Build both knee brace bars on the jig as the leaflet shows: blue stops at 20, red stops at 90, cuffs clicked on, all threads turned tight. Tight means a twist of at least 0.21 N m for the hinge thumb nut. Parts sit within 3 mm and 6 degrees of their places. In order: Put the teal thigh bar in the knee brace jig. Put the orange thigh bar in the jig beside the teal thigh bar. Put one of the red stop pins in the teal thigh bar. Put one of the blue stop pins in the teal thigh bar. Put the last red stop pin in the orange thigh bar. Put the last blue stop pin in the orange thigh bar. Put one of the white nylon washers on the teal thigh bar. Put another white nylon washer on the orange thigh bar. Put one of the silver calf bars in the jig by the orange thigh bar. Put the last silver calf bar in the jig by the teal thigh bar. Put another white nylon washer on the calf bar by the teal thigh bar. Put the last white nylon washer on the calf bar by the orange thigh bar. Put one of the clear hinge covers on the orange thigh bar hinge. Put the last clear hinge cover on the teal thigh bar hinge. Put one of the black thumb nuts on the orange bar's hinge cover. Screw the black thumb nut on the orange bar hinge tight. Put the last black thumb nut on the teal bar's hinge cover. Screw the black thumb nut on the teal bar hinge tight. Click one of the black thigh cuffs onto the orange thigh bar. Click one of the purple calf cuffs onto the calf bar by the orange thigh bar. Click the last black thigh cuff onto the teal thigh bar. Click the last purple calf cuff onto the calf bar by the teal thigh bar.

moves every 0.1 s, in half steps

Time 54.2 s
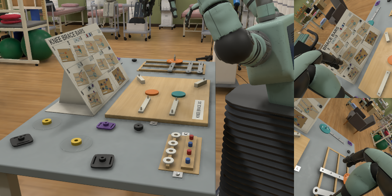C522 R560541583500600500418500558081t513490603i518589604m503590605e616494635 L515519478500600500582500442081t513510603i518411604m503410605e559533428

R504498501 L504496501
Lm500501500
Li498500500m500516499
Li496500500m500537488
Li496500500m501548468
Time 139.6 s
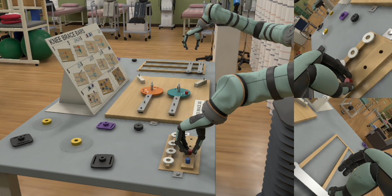C522 R561575619500600500402500522034t512516604i518562605m503563605e652555631 L532599414500600500598500479007t513471604i520453605m505452605e614528373

L502470501i500502499m500504499
L501444504t500496499
L497426520i500503499
L489418541
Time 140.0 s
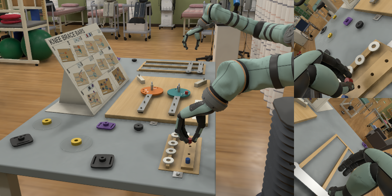C522 R561575619500600500402500522034t512516604i518562605m503563605e652555631 L532588416500600500598500479006t513471604i520453605m506453606e616526373

L482436566
L476460589
L472480598t500494499e418516536
L473492602t500493498
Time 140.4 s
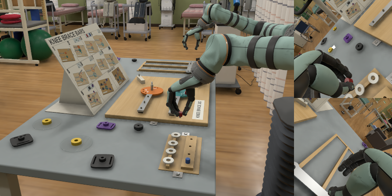C522 R561575619500600500403500522034t512516604i518562605m503563605e652555631 L526579434500600500598499479006t513471605i520453605m506453606e603529378

L474494605m499504498
L474496605t500493498
L472496604i499503499
L472498604
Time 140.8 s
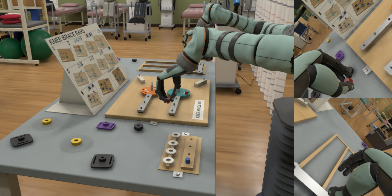C522 R561575619500600500403500522034t512516604i518562605m503563605e652555631 L519579457501600499598499479005t513470604i520453605m505453605e585532391

L472498604
L472498604e439506587
L473498602
L473498602
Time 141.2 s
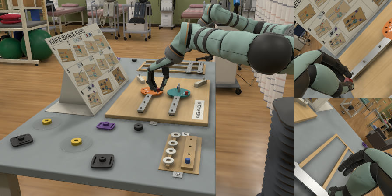C522 R561575620500600500403500522034t512516604i518562605m503563605e652555631 L512579481501600499598499479005t513470604i520453605m505453605e572534410

L473498602
L473498602
L473498602
L474500599
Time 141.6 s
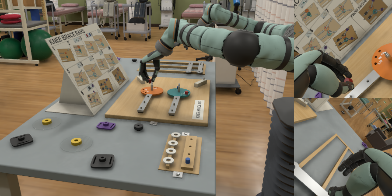C522 R561575620500600500403500522034t512516604i518562605m503563605e652555631 L506579505501600499598499479005t513470604i520453605m505453605e564535433

L477506587
L481514571
L487528542
L493536517
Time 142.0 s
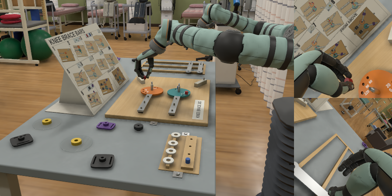C522 R561575620500600500403500522034t512516604i518562605m503563605e652555631 L501582521501600499598499479005t513470604i520453605m505453605e564539452

L499524502
Lt500496498i499502499m500503499
L501498496
hold
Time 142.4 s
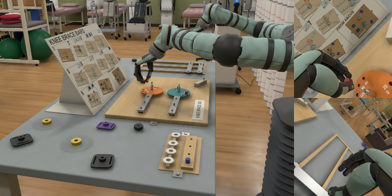C522 R561575620500600500402500522034t512516604i518562605m503563605e652555631 L501586522500600500598500479006t513471604i520453605m505453606e564541453

L503500497
L501514496502500501500
L497528495
L499528496
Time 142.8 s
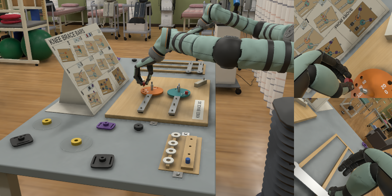C522 R561575620500600500402500522034t512516604i518562605m503563605e652555631 L500590522500600500598500479006t513471604i519453605m505453606e564543452

L501520496
L501516498e502508509
L502514499
hold
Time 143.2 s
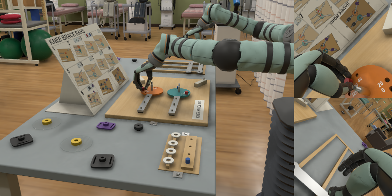C522 R561575620500600500402500522034t512516604i518562605m503563605e653555631 L500594522500600500598500479006t513471604i519453605m505453606e564545453

L503500497
hold
Lt499495499i500502500
hold
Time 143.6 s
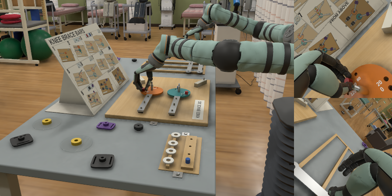C522 R561575620500600500402500522034t512516604i518562605m503563605e652555631 L500595522500600500598500479006t513471604i520453605m505453606e564545453

hold
L503496497
L505498495
hold
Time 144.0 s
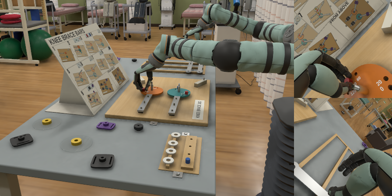C522 R561575620500600500402500522034t512516604i518562605m503563605e652555631 L500595521500600500598500479005t512471604i520453605m505453606e564545452

hold
Lt500495499i499503499
Lt500494498m500504498
Lt500497499i500502499m500502499
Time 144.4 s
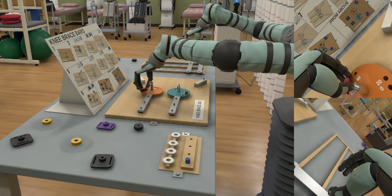C522 R561575620500600500402500522034t512516604i518562605m503563605e652555631 L500595521500600500598500479005t513470604i520453605m505453606e564545452

Lt500501500i501500500m500501500
Li500499500m500499500
Lt500502500i500498500m500498500
Lt500502500i500497500m500497500
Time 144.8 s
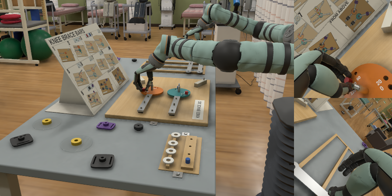C522 R561575620500600500402500522034t512516604i518562605m503563605e652555631 L500595521500600500598500479008t513472604i520451605m505451606e564545452

L503496497t500503500i500497500m500497500
Lt500505500i500493500m500493500
Lt500504500
Li500496500m500496499
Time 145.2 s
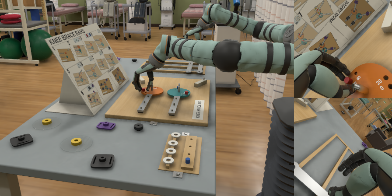C522 R561575620500600500402500522034t512516604i518562605m503563605e652555631 L500595521500600500598500479019t512476604i520445605m505445606e564545452

hold
L501484496
L501460496
L504440493
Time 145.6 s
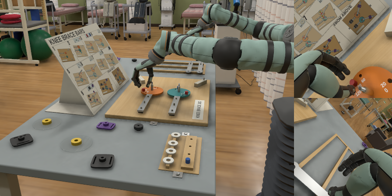C522 R561575620500600500402500522034t512516604i518562605m503563605e652555631 L500589521500600500598500479020t512477604i520444605m505444605e564543452

L507432483
L512442464t500502500i500498500m500498500
L517464438
L520482418501500498500
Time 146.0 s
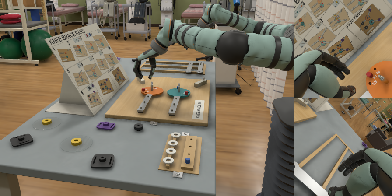C522 R561575620500600500402500522034t512516604i518562605m503563605e652555631 L503579511499600500598501479023t512478604i520443605m505443605e564537443

L523492405e508490409
L527496398e516490403
L528498396e524492403
L527500398
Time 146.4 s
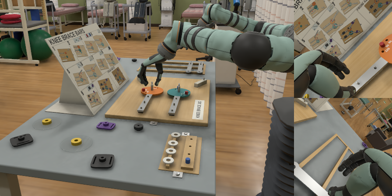C522 R561575620500600500402500522034t512516604i518562605m503563605e653555631 L508579489499600501598501479024t512479604i520442605m505442605e567535420

L527498398
L525500397
L525498397
L525498397
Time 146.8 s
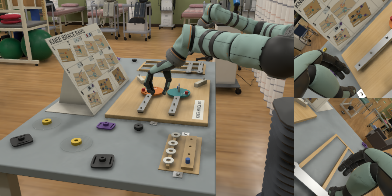C522 R561575620500600500402500522034t512516604i518562605m503563605e652555631 L514579467500600501598501479024t512479604i520442605m505442605e577534401

L527500398
L527500398
L527498398
L525498397
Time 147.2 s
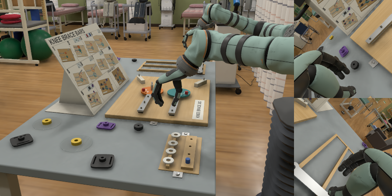C522 R561575619500600500402500522034t512516604i518562605m503563605e652555631 L520579444500600501598500479024t512479604i520442605m505442605e592532385

L525498399
L527498400
L527498400
L526500401
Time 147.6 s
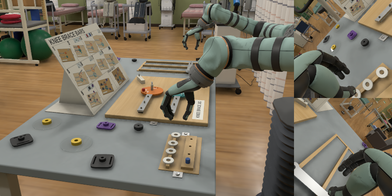C522 R561575619500600500402500522034t512516604i518562605m503563605e652555631 L525579425500600501598500479024t512479604i520442605m505442605e608528376

L526504403
L523516415
L517536436
L510548461
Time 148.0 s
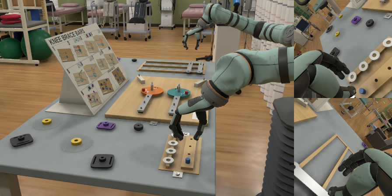C522 R561575619500600500402500522034t512516604i518562605m503563605e652555631 L530586405500600501598500479024t512479604i520442605m505442605e619525373

L505548483
L503534495
hold
hold
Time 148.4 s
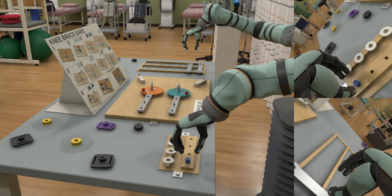C522 R561575619500600500402500522034t512516604i518562605m503563605e652555631 L530592404501600501598500479024t512479604i520442605m505442605e618526373

hold
hold
hold
L499498504
hold
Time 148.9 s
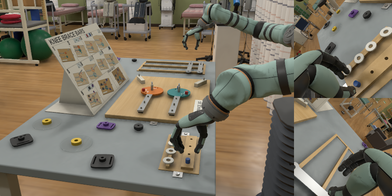C522 R561575619500600500402500522034t512516604i518562605m503563605e652555631 L530592404500600500598500479024t512479604i520442605m505442605e618526373

L502496501
hold
hold
L502512501
L502528499
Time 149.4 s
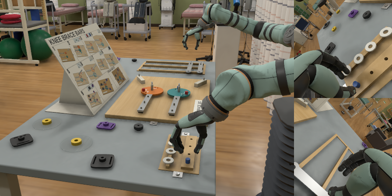C522 R561575619500600500402500522034t512516604i518562605m503563605e652555631 L530593404500600501598500479024t512479604i520442605m505442605e618526373

L502530499
L502526499
L504512501
L504500501
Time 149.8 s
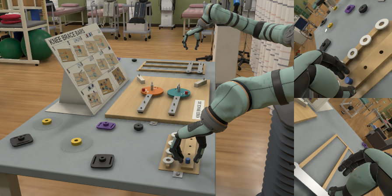C522 R561575619500600500402500522034t512516604i518562605m503563605e652555631 L530599404501600501598500479024t512479604i520442605m505442605e616527373

hold
Lt500498500i500503500m500502500
Lt500496500i500505500m500504500
Li500505500m500504500
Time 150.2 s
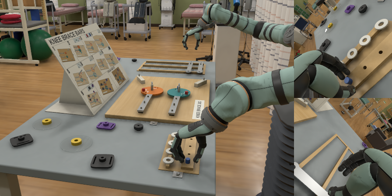C522 R561575619500600500402500522034t512516604i518562605m503563605e652555631 L530599404500600500598500479019t512477604i520445605m505445605e616527373

Lt500496500i500506500m500504500
Lt500497500i500506500m500504500
Lt500497500i500506500m500504500
Lt500497500i500506499m500504500
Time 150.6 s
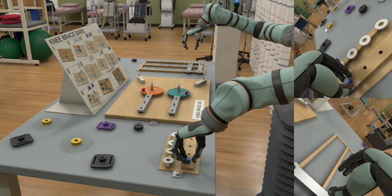C522 R561575619500600500402500522034t512516604i518562605m503563605e652555631 L530599404500600501598500479010t513473604i520452606m505449605e616527373

Lt500497500i500506499m500504500
Lt500497500i500506500m500504500
Lt501500500i499501500m501500500
Lt501496499i499501499m500502499
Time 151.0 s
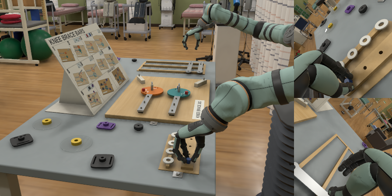C522 R561575619500600500402500522034t512516604i518562605m503563605e652555631 L530599404500600501598500479006t513472604i521456606m505451606e616527373

Lt501494498i498501498m500502498
L502494499t500493498m500504498
L501474498t500494499i500502499m500504499
L501448502t500495499i500503499
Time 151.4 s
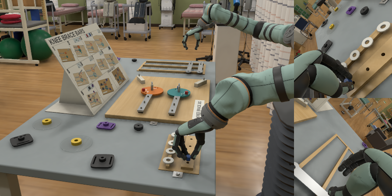C522 R561575619500600500402500522034t512516604i518562605m503563605e652555631 L530595404500600501598500479005t513470604i520455606m506451605e617527373

L499428518
L496418538
L494432562
L492456585
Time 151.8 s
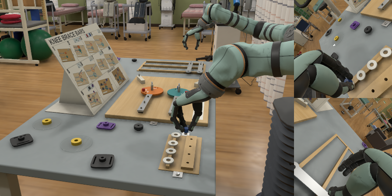C522 R561575619500600500403500522034t512516604i518562605m503563605e652555631 L529581412500600500598500479004t513471604i520456606m506451606e616526373

L489478596t500494498m499505498
L487490602i499503499e431516525
L489496603t500493498
L489496603
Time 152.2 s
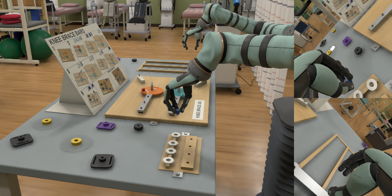C522 R561575619500600500402500522034t512516604i518562605m503563605e652555631 L525579438501600500598499479004t513470604i520456605m505452606e603529378

L489498605
L489498603
L489496603
L489496603
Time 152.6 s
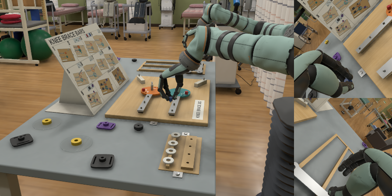C522 R561575619500600500403500522034t512516604i518562605m503563605e652555631 L522579461501600500598499479003t513470604i520456605m505452606e586533390

L490498601e437504574
L490498601
L489496603
L489496603
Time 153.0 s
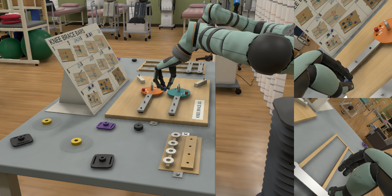C522 R561575620500600500403500522034t512516604i518562605m503563605e652555631 L519579484501600500598499479003t513470604i520456605m505452606e573533407

L488496600
L488498600
L490498601
L490498601
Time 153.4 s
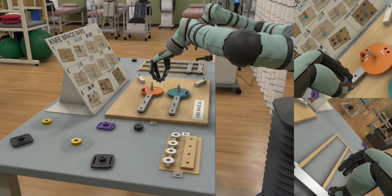C522 R561575620500600500403500522034t512516604i518562605m503563605e652555631 L516579508501600500598499479003t513470604i520456605m505452606e565535429

L488498600
L488498598
L490506584
L493516566
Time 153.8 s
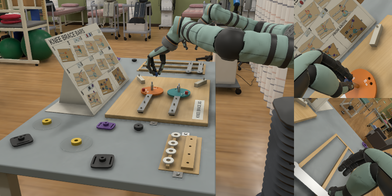C522 R561575620500600500403500522034t512516604i518562605m503563605e652555631 L513580526501600500598499479003t513470604i520456605m505452606e564537451

L495526540
L498532516
L499520502501502502500t499494499
L501506496
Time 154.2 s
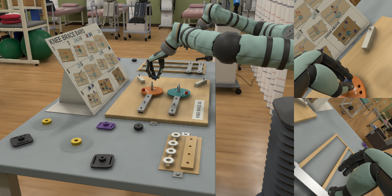C522 R561575620500600500402500522034t512516604i518562605m503563605e652555631 L513586533500600500598500478004t513470604i520457605m505452606e565541458

hold
hold
hold
hold
L502496494
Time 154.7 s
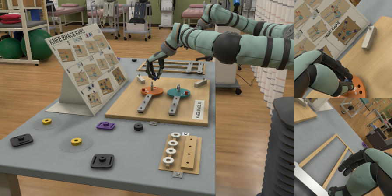C522 R561575620500600500402500522034t512516604i518562605m503563605e652555631 L512586533500600500598500478004t512470605i520457605m505451606e565541458

hold
L503496495
hold
hold
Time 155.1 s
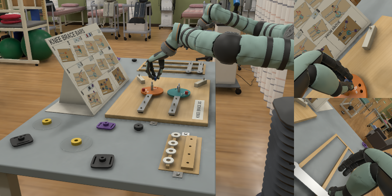C522 R561575620500600500402500522034t512516604i518562605m503563605e652555631 L513586532500600500598500478004t512470605i520457605m505451606e565541457

hold
L500514500
L499528502
L500528500
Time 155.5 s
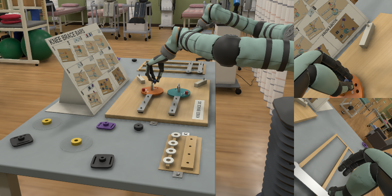C522 R561575620500600500402500522034t512516604i518562605m503563605e652555631 L512590533500600500598500478004t512470605i520457605m505451606e565543458

L501522498
L502516499
L502512499
L503508497
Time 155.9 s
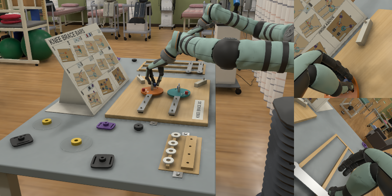C522 R561575620500600500402500522034t512516604i518562605m503563605e652555631 L512594533500600500598500478003t512470605i520457605m505452605e565545458

hold
hold
hold
Lt499495498i500501500
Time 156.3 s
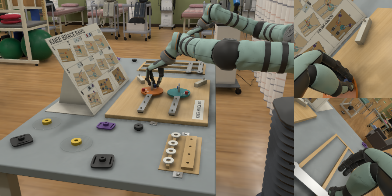C522 R561575620500600500402500522034t512516604i518562605m503563605e652555631 L512594533500600500598500478003t512470605i520457605m505452605e565546458

Lt500498500i500501500m500501500
Lt500501500i500499500m500499500
Lt500501500
Lt500502500i500497500m500498500
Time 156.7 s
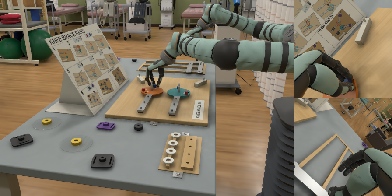C522 R561575620500600500402500522034t512516604i518562605m503563605e652555631 L512595533500600500598500478006t512472605i520456605m505450606e565546458

Lt500503500i500497500m500497500
Lt500506500i501490501m500494500
Li500489500m500493500
Lm500496500
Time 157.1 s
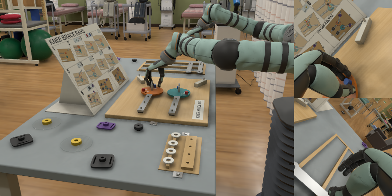C522 R561575620500600500402500522034t512516604i518562605m503563605e652555631 L512595533500600500598500478017t512476605i521449606m505445606e565546458

Lt500501500
Lm501501500
hold
L502492499e500494508
